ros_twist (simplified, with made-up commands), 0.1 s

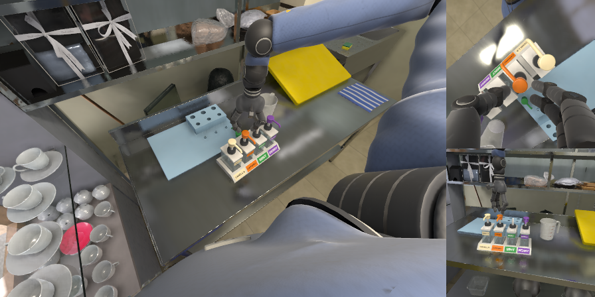R 568 -341 250, 1 1 -100, 52 86 1, 38, tips 0 -31 176, 15 30 178, -15 30 178. Head -24 53. Camera 123 -37 807, 55 -24 -80, -40 -92 0

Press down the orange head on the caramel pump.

twist: {linear: {x: 0.006, y: -0.002, z: 0.006}, angular: {x: 0.00, y: 0.00, z: 0.00}}
gripper: {position: 0.039}
thumb: {thumb_x: 0.000, thumb_y: 0.000, thumb_z: 0.000}
index: {index_x: 0.000, index_y: 0.000, index_z: 0.000}
middle: {middle_x: 0.000, middle_y: 0.000, middle_z: 0.000}
head: {pan: 0.00, tilt: 0.00}
